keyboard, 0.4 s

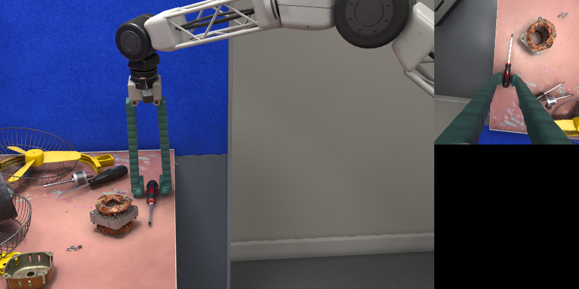R -177 583 1206, -1 99 16, -100 0 -9, 42. Camera 1363, 0 36 93, 100 0 0

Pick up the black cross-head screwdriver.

> a1 w2 k14 l1
